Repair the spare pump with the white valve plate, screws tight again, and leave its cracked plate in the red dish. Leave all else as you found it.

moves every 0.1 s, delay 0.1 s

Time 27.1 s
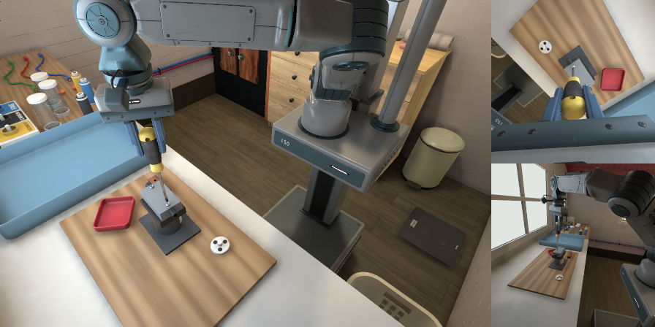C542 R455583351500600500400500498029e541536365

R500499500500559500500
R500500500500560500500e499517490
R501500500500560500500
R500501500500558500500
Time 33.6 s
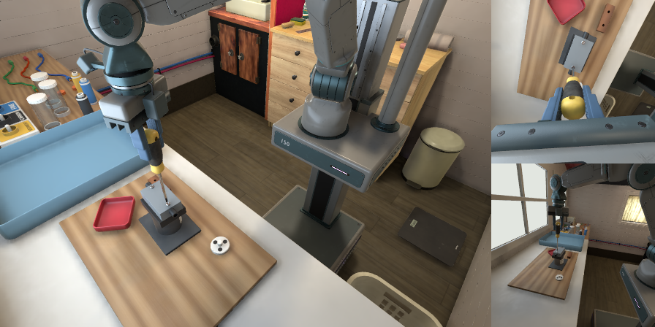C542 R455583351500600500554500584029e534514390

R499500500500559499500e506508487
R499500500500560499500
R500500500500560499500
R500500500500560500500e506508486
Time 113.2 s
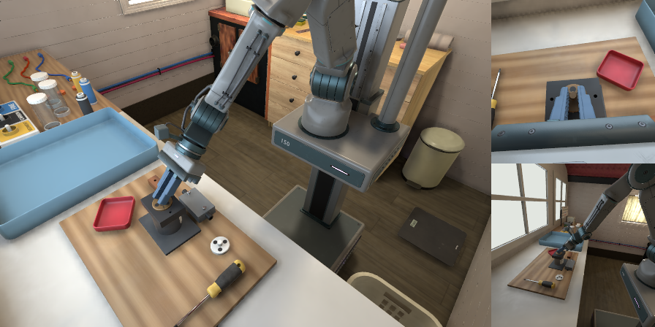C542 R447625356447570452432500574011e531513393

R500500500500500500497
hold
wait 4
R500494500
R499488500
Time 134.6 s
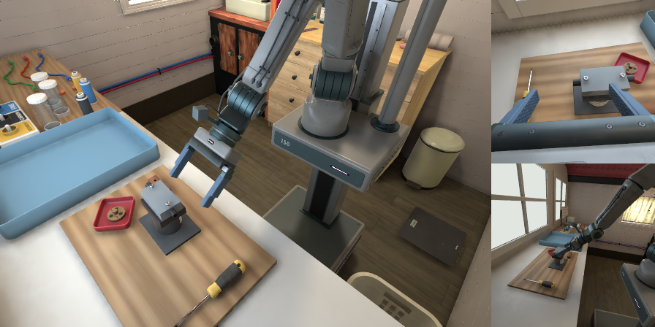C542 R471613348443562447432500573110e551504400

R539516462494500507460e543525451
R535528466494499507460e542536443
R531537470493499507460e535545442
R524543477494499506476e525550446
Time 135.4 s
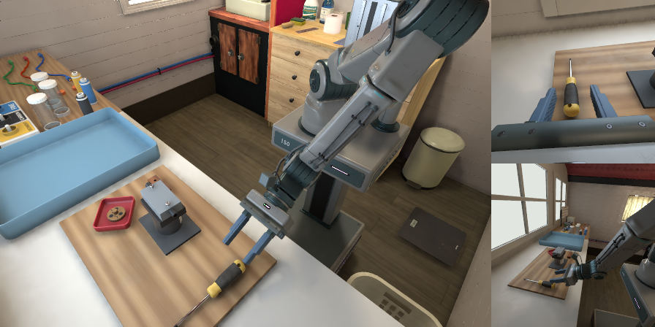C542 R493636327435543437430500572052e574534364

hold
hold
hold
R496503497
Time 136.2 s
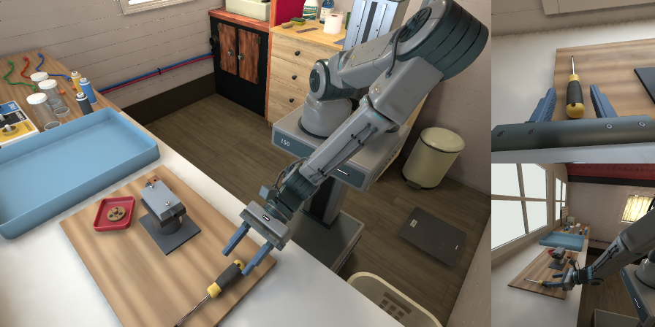C542 R491641323435543437431500572052e572540360

R494517494
R495515496
R497512497
R498507498
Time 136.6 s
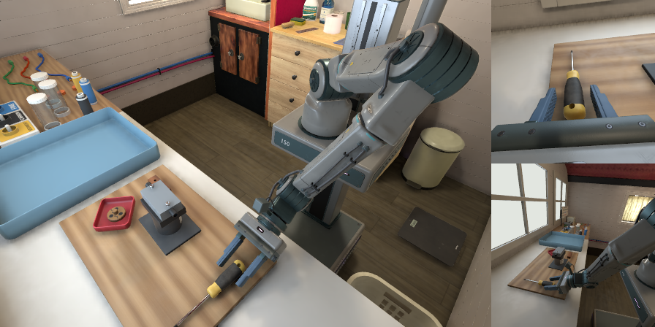C542 R488647321435542437431500572052e571546356

hold
hold
R500499501500500500460
R500500501500500500460
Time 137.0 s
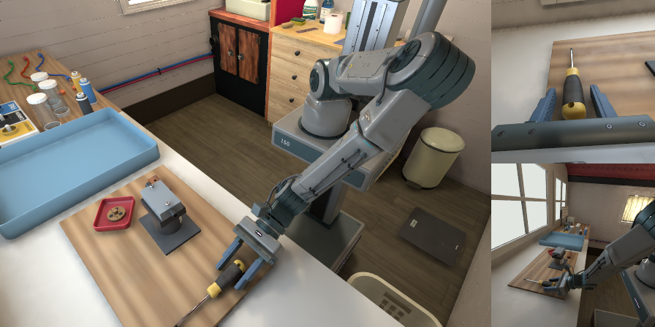C542 R488648321435542437431500572052e571547356

R500500500500500500460
R500500500500500500490
R500500500500500500490
R500500500500500500490
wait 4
R500492500501500498500
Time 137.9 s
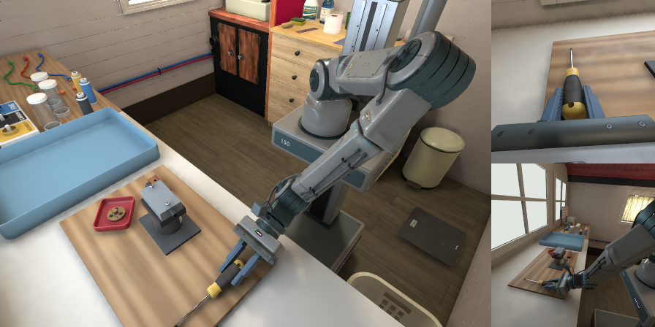C542 R488648321435542437431500572030e571547356

R501483500503500496500
R500468501505500494500e493455527
R500458502507500492500e491443539
R499450503509500490500e493439548
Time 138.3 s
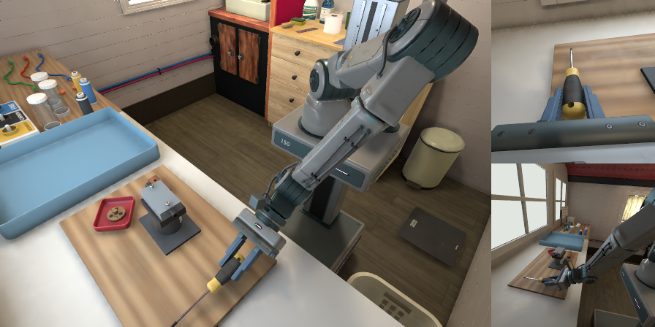C542 R488637321438552440431500572030e568531366

R498449507511500489500e492443554
R494450512512499488500e481446560
R489453517512500487500e469453564
R486461519511500488500
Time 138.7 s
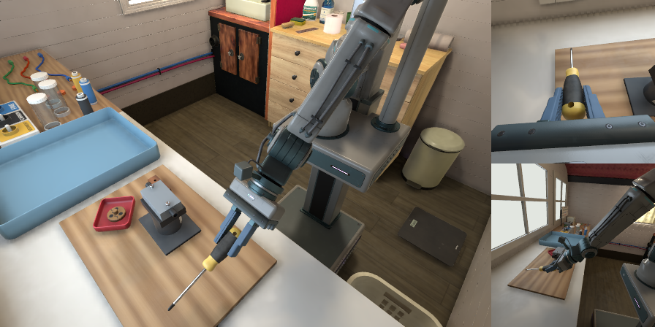C542 R486618325449570450431501572030e561509389

R487469518510500490500
R488473518510500491500
R487473519510500491500
R486473521509500490500
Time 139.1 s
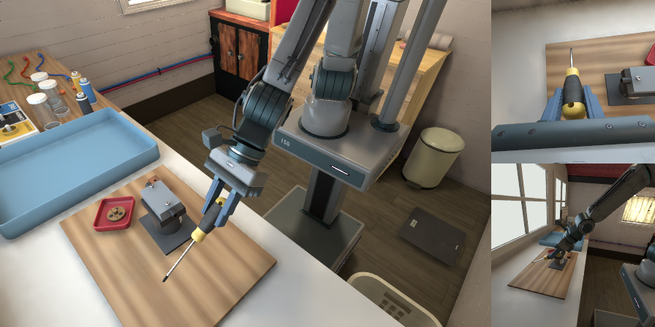C542 R481606333459583462431499572030e547501409

R486473522510500489500
R485469524512500487500
R484467526513500487500e484500515
R483468526512500487500e478502516
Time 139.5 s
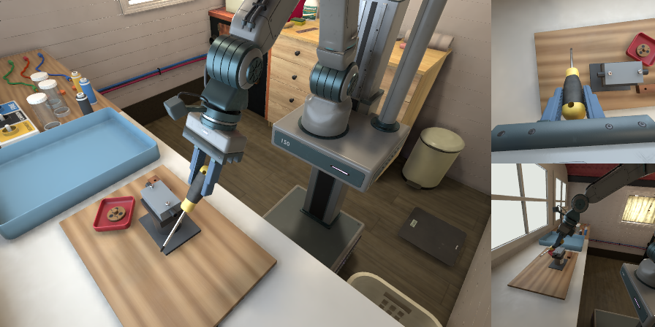C542 R475593342474594476431500572030e541499417

R483469526512500488500e472504516
R483468526512500487500e467507515
R483467527512500487500e464510513
R485477525511500488500e467512509
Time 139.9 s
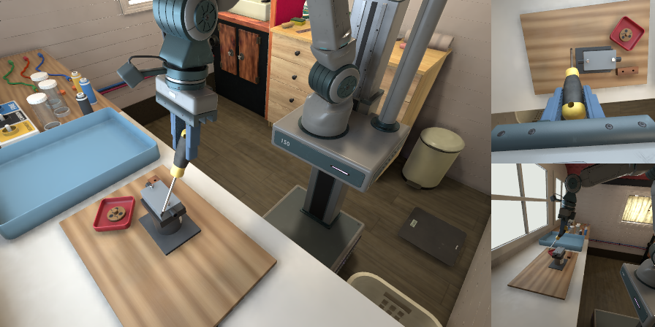C542 R468580353492599492430500572030e528502424

R488491520509500491500e473511504
R494505510505500495500e482508501
R498512503
R500511501
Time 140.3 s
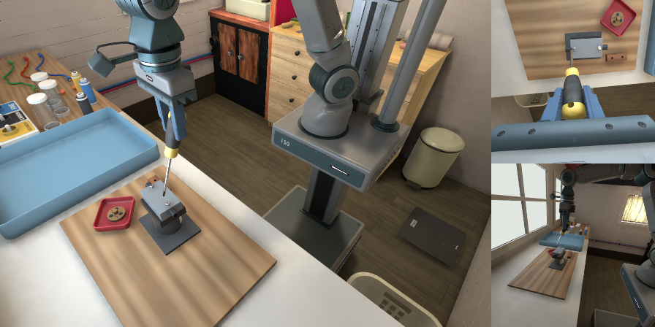C542 R465580358500600500430500572030e521505425

hold
R500501500
hold
R500501500
R499504503
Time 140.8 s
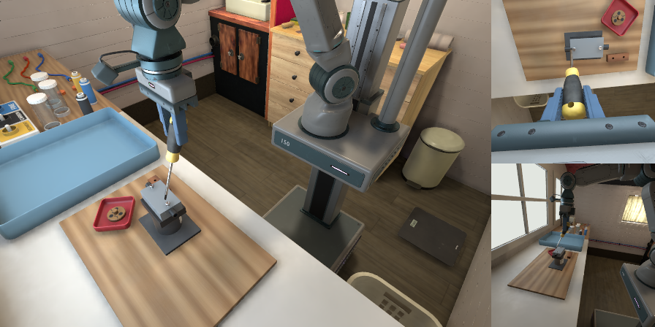C542 R465581358500600500430500572030e521505425

R499509506501500500500
R500511506
R500511504
R500510502
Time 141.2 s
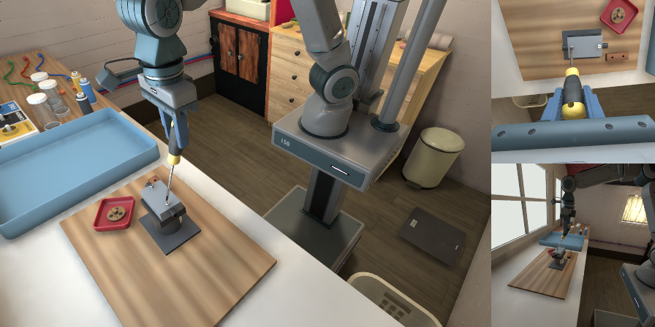C542 R465585360500600500430500572030e520505425

R500509501
R500505501
hold
hold
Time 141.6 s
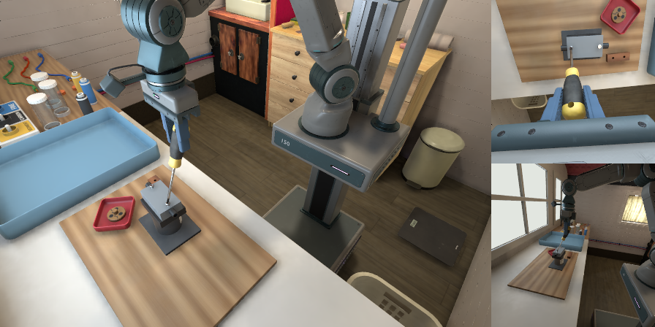C542 R465587360500600500430500572030e520505425

hold
R498501499501501499509
R497500497
R494499495500500500500
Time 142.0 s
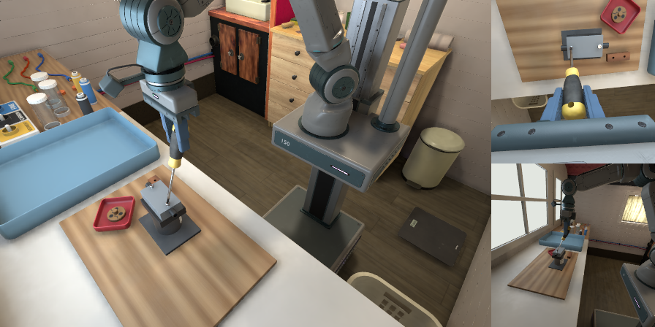C542 R465587360501600501431500572031e519506425

R491498492
R488497489
R487498487
R488499487
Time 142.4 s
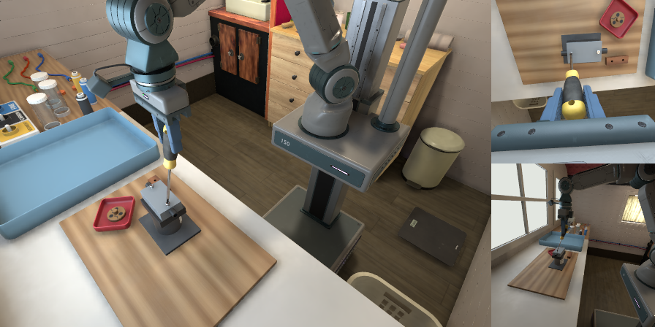C542 R461585357500600501431500572031e516508422

R488500487
R489501488
R490501490
R492502492
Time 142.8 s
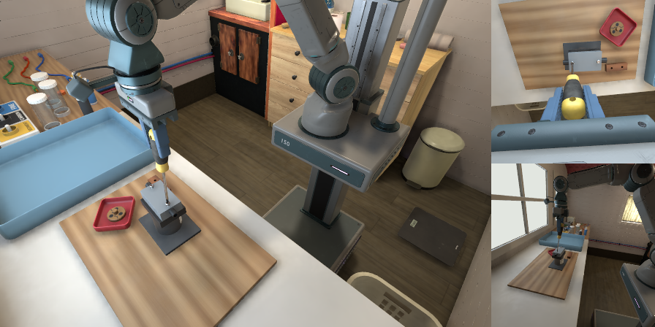C542 R456584352500600500430500572030e512512419

R494502495
hold
hold
hold
R500503499500513500490
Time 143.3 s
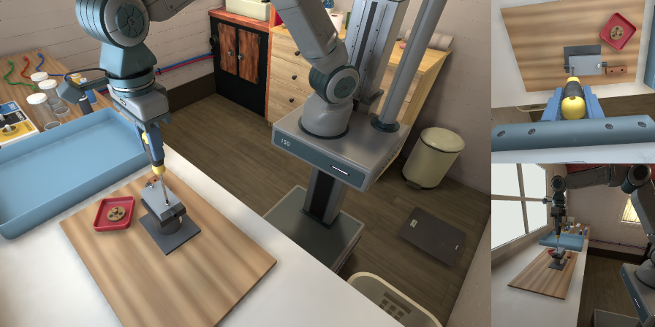C542 R455584351500600500430500572030e510513418

R500504499500528500500
R501504499500543500500
R500504499500551500500
R500504499500556500500
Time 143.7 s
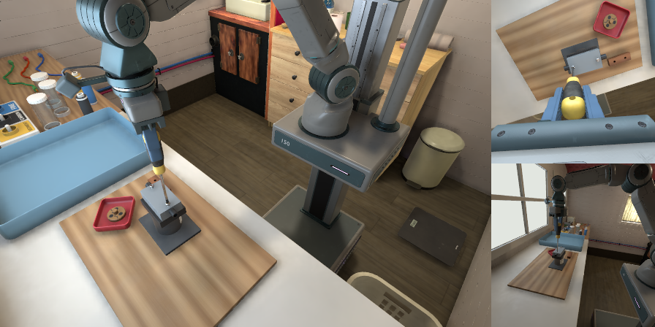C542 R455584351500600500467500594029e513512416

R500504499500557499500
R500503499500557500500
R500503499500557500500
R500503498500557500500
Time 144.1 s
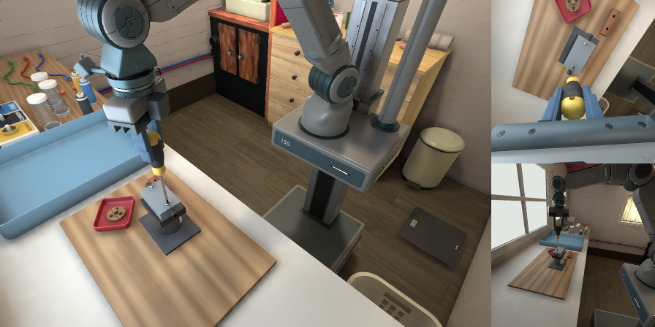C542 R455585350500600500543500590029e516511413

R499503499500557499500
R499503499500557499500
R499503499500557500500
R500503499500557500500
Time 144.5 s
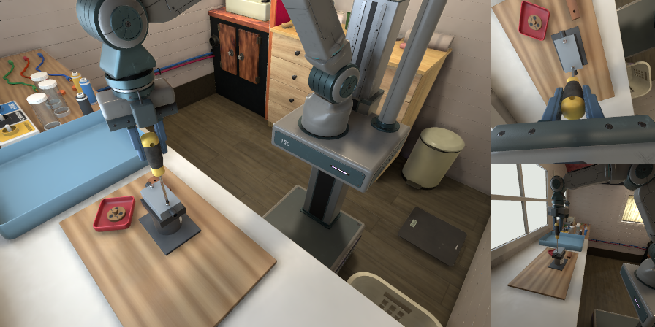C542 R455585350500600500595500533029e519511409

R499503499500557500500
R499503499500557500500
R499503499500557500500
R499503500500557500500
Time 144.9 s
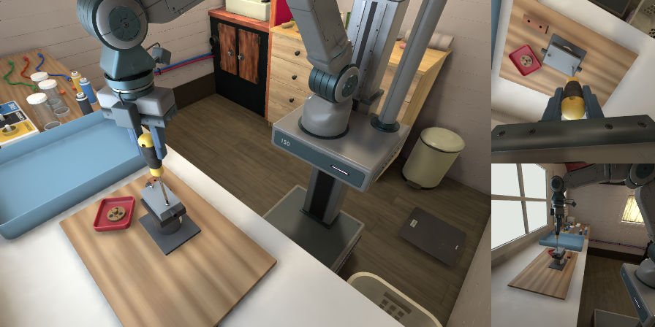C542 R455585350500600500590500456029e521511406

R499503500500557500500
R499503500500557500500
R499503500500557500500
R500503500500557500500
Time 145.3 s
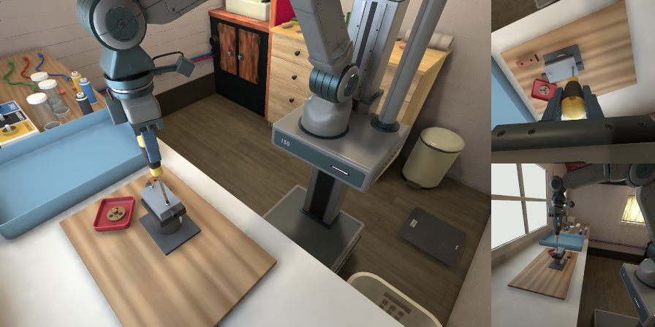C542 R455585350500600500532500405029e524511403

R500503500500557500500
R500503500500557500500
R500503500500557500500
R500504500500557500500
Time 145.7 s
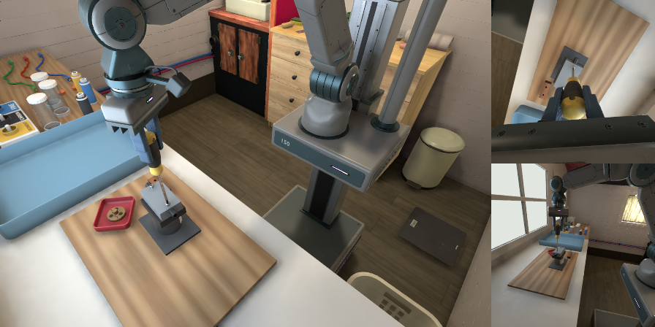C542 R455585351500600500455500411029e526511400

R500504500500557500500
R500504500500557500500
R500504500500557500500
R501504500500558500500
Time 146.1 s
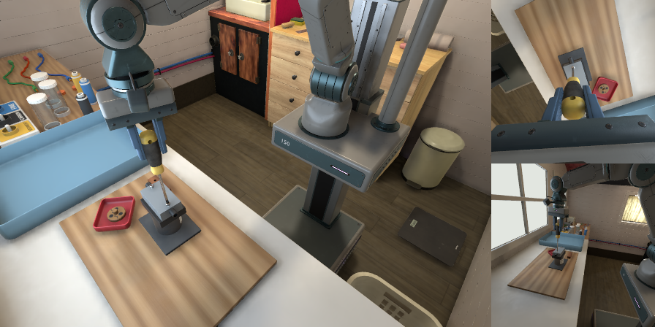C542 R455585351500600500405500470029e529512397

R501504499501558500500
R501504499501557499500
R500504499500555499500
R501504500500548500500
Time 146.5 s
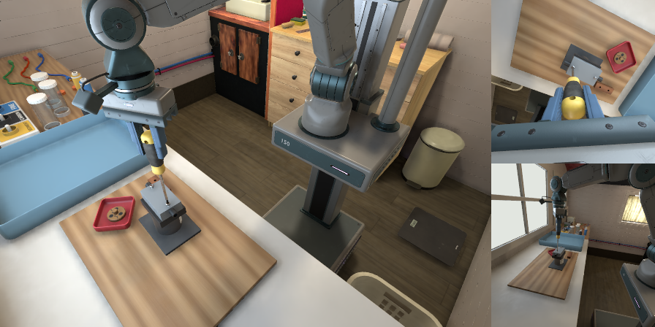C542 R455585351500600500412500547029e531513393

R501504499501538500500
R501504499501522500500
hold
R500504500500502500500
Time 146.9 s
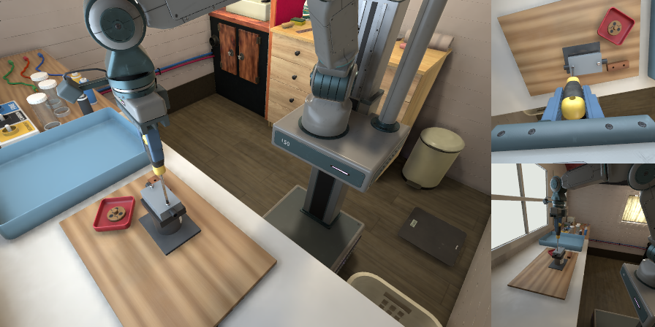C542 R455585351500600500440500580029e533514391

hold
hold
R500502499
R499499500
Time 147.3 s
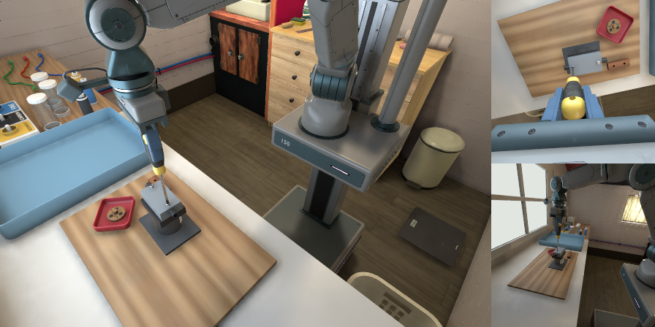C542 R455585351500600500441500581029e533514391

R499496500
R500493500500498500500
R500494500500486500500
R500497499500471500500
